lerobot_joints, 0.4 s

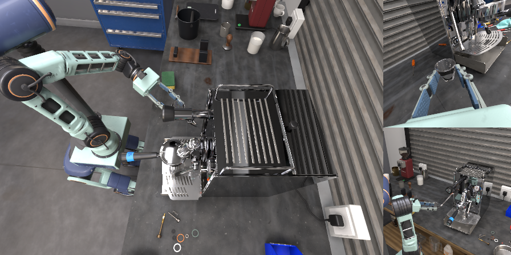R joints -44 -12 18 137 -69 77 -55, 376 108 118, 81 -47 -36, -51 -86 -4, 50. Torso joints 157. Camera 462 -313 779, -1 45 -89, 100 8 3
{"j1.pos": -43.6, "j2.pos": -12.3, "j3.pos": 17.6, "j4.pos": 136.6, "j5.pos": -68.8, "j6.pos": 76.9, "j7.pos": -54.9, "grip.pos": 36, "t1.pos": 156.6}

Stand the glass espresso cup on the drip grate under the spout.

{"j1.pos": -48.2, "j2.pos": -25.5, "j3.pos": 16.7, "j4.pos": 139.0, "j5.pos": -58.5, "j6.pos": 82.8, "j7.pos": -61.7, "grip.pos": 29, "t1.pos": 156.7}
